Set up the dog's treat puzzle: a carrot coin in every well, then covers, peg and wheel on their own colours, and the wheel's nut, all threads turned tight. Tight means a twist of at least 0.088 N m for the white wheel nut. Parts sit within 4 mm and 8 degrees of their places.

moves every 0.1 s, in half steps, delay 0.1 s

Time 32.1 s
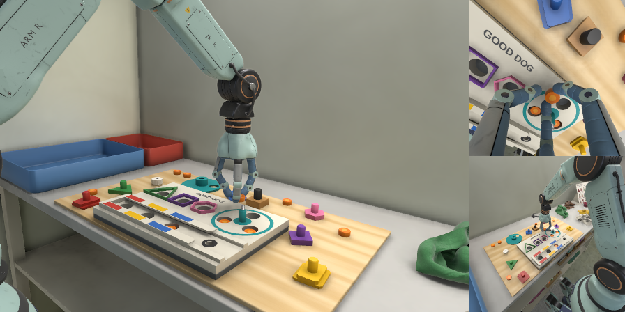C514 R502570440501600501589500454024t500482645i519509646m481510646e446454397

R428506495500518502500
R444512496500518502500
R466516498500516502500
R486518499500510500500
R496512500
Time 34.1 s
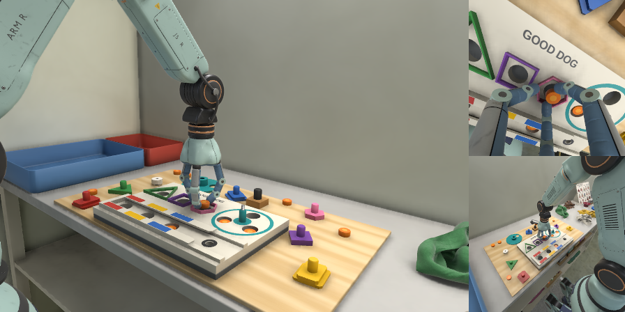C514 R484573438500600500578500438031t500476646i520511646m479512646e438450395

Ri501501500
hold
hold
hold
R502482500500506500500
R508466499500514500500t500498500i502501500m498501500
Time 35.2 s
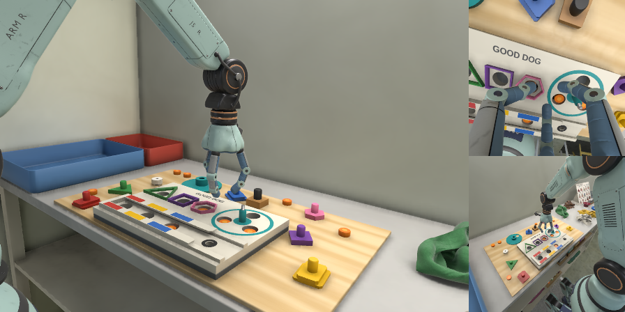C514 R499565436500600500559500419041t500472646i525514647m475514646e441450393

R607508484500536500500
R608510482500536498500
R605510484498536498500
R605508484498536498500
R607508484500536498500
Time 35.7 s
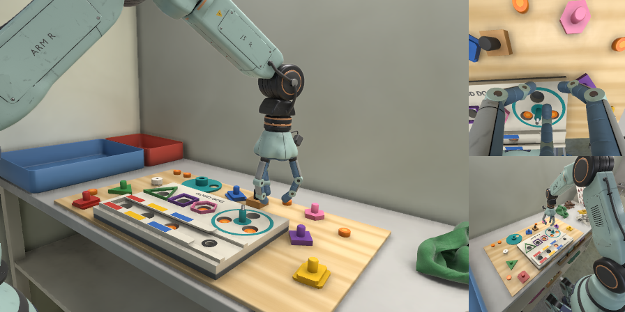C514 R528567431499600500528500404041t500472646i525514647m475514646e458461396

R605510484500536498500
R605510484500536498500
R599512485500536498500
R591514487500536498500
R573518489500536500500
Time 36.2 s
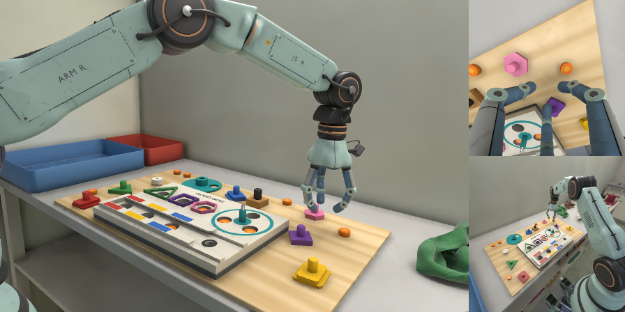C514 R558571426499600500490500400041t500472646i525514647m475514646e480485396

R555522492500536498500
R532524496500528498500
R514520499500518498500
R504512500
hold
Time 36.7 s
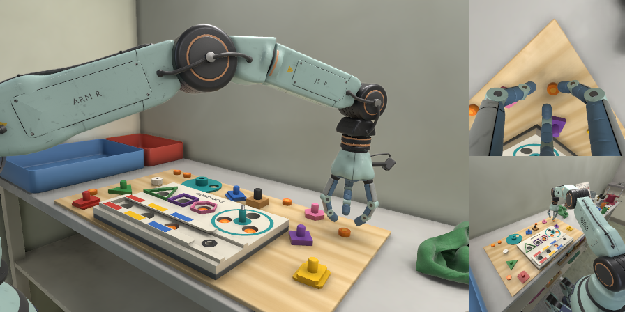C514 R566576425500600500469500405041t500472646i525514647m475514646e486496395

R500502500500500500500
hold
hold
hold
R498512498
R498524496t500506500i495497500m505497500
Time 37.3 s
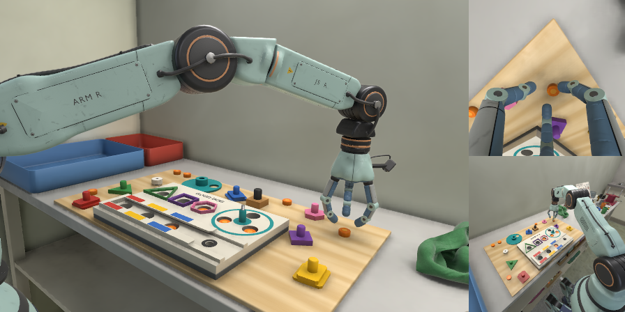C514 R566576425500600500469500405041t500472646i525514647m475514646e486496395

R500526498t500512500i490494500m510494500
R500522500i490494500m510494500
Rt500503499i496497499m504498499
R500504500t500501499i496498498m503499498
hold
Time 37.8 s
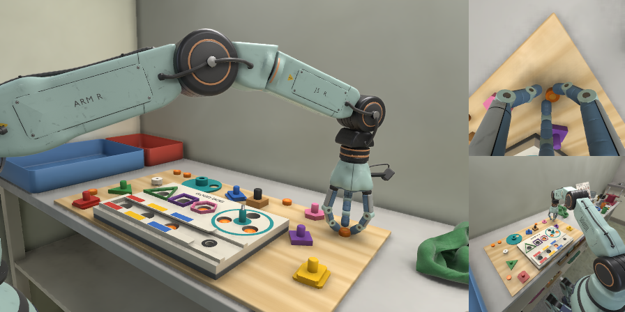C514 R566581424500600500469500405023t500482646i518509647m482509647e486498395

R500502500
Ri497500499
hold
hold
hold
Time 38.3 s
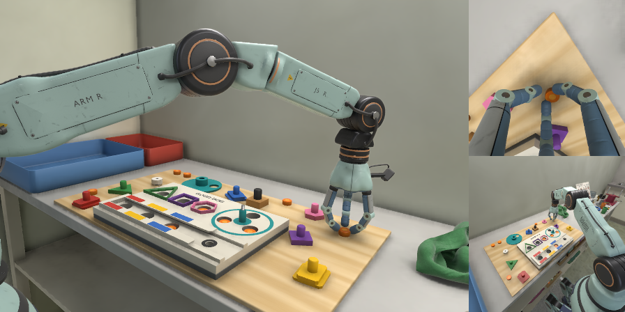C514 R566581424500600500469500405022t500482646i518509646m482509646e486498395

hold
R498484500500504500500
R490466501500508500500
R466456503500512500500
R435458507500514500500
R409468511500516500500
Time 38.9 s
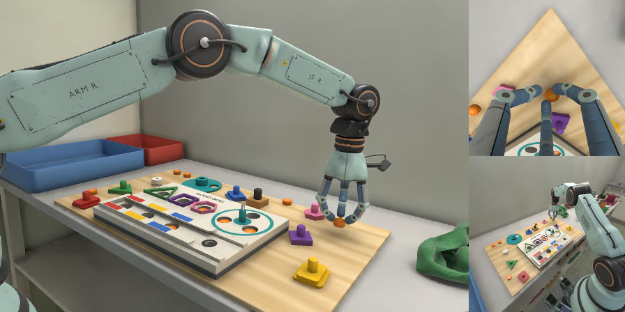C514 R561575425500600500462500407022t500482646i518509646m482509646e483491395

R395482512500516500500
R391490512500516502500
R391494512500514502500
R397500512500514502500
R405502511500516502500
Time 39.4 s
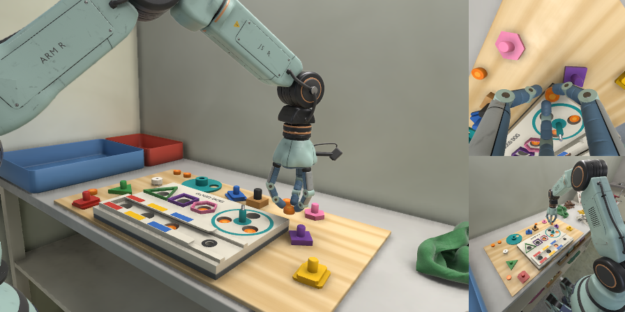C514 R533570429501600500450501414022t500482646i518509646m482509646e465467396

R419508508498516502500
R439514506498514502500
R466518505500512502500
R486518503500508502500
R496514500500504502500
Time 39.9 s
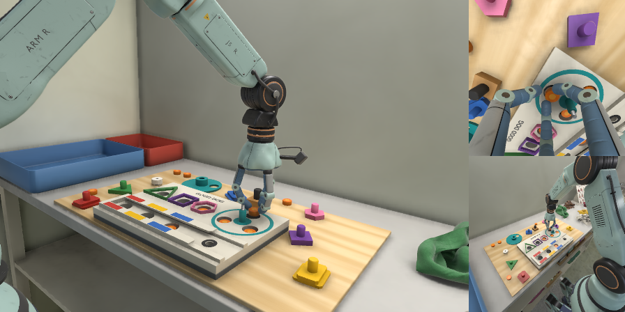C514 R516573431500600500439500421022t500482646i518509646m482509646e455459396

hold
R500502500
hold
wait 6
Rt500498500i499501499m501500500
Rt500494500i502503500m498502500
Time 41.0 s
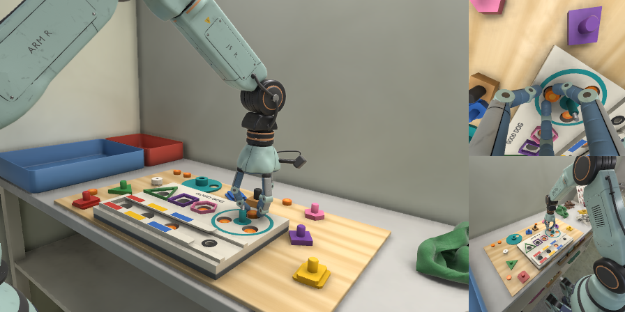C514 R516575431500600500438500421022t500482646i518509646m482509646e455460396

Rt500492501i505504501m496504501
Ri505504501m495504501
Rm497503501
Rt500498500m498501500
Rt500499500
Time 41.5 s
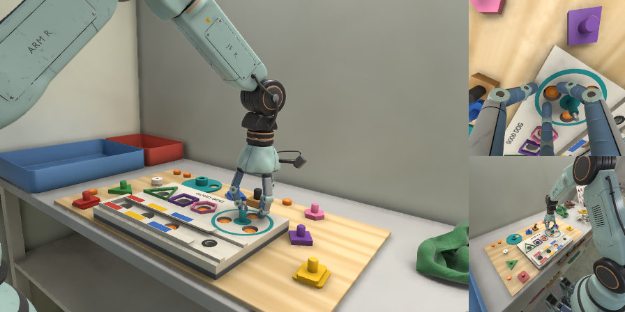C514 R516575431500600500438500421037t500474646i523513647m477513647e455460396

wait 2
R504486504500498500500
R507474511500494500500t500498500i501501500m498501500
R520476532500488500500
R536484555500482500500
R547494574500480500500
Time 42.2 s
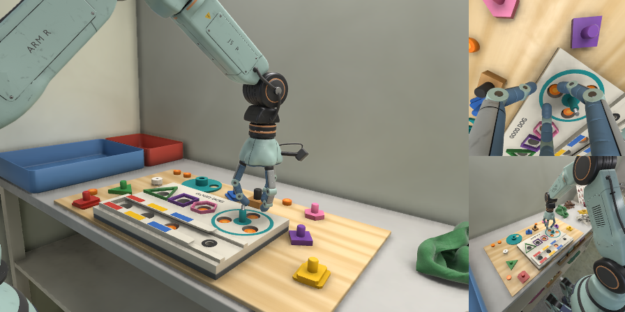C514 R518571434500600500442500419040t500472646i524514647m476514647e455460397

R554500582500480500500
R556502584500480500500
R554504584502480498500
R550506578502478498500
R545510569502480498500
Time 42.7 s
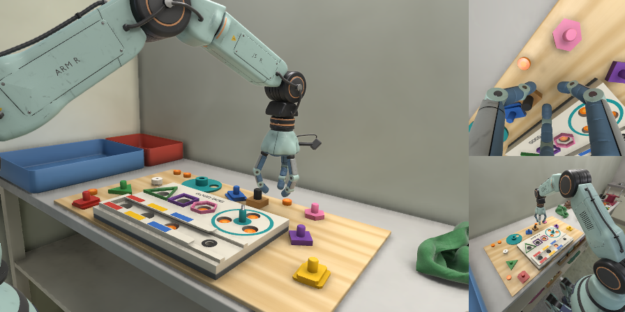C514 R532570455500600499458499409041t500472646i524514647m475514647e466477408

R536516555502480498500
R527522540502480500500
R514520523502486500500
R505516510500492498500
R502510502500494498500
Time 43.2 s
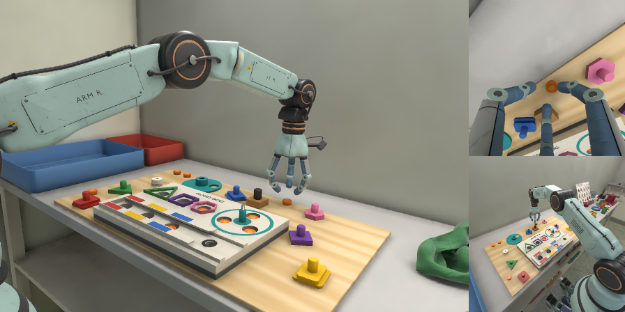C514 R541575468499600500475500403041t500472646i524514647m475514647e473496415

hold
hold
R500500500
hold
hold
R500514500
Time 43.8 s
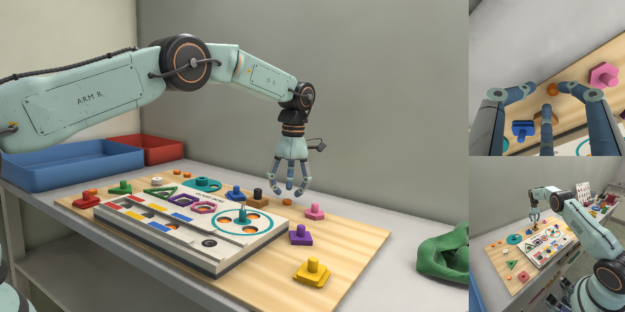C514 R541576468500600500477500403041t500472646i524514647m475514647e473497416

R500526498t500506500i494496500m505497500
R500528498t500512500i490494500m510494500
R500522500t500502499i497498498m503499499
R500512500t500503499i495497498m505497498
Rt500501500i498499500m502499500
